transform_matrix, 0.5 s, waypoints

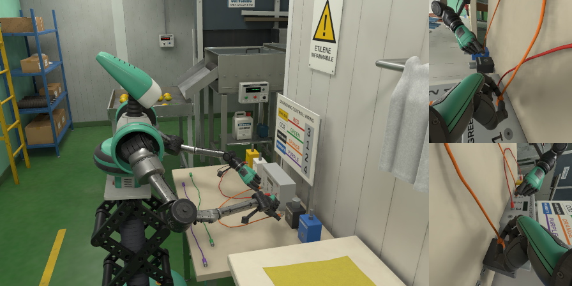R 602 -234 49, 69 0 -72, 1 100 0, 4, tips 17 34 107, 18 59 108, 6 46 62, -10 44 55, -23 43 50. L 603 25 47, 69 -1 -72, 2 100 1, 4, tips 18 -33 106, 18 -59 108, 6 -46 62, -10 -44 55, -23 -43 51. Base. Camera 52 -1428 879, 21 91 -35, 98 -22 -1
right matrix: -0.723 0.005 0.690 0.602 0.005 1.000 -0.002 -0.234 -0.690 0.002 -0.723 0.049; gripper: 0.004; thumb: 0.017 0.034 0.107; index: 0.018 0.059 0.108; middle: 0.006 0.046 0.062; ring: -0.010 0.044 0.055; little: -0.023 0.043 0.050
left matrix: -0.720 0.024 0.693 0.603 0.023 1.000 -0.011 0.025 -0.693 0.008 -0.721 0.047; gripper: 0.004; thumb: 0.018 -0.033 0.106; index: 0.018 -0.059 0.108; middle: 0.006 -0.046 0.062; ring: -0.010 -0.044 0.055; little: -0.023 -0.043 0.051
base: 0.000 0.000 0.000

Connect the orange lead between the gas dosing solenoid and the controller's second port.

right matrix: -0.733 0.001 0.680 0.620 -0.002 1.000 -0.004 -0.234 -0.680 -0.005 -0.733 0.034; gripper: 0.000; thumb: 0.018 0.045 0.101; index: 0.020 0.049 0.102; ring: -0.010 0.044 0.054; little: -0.022 0.042 0.051
left matrix: -0.724 0.027 0.690 0.620 0.019 1.000 -0.019 0.027 -0.690 0.000 -0.724 0.033; gripper: 0.000; thumb: 0.019 -0.044 0.101; index: 0.020 -0.048 0.101; ring: -0.010 -0.043 0.056; little: -0.022 -0.042 0.051
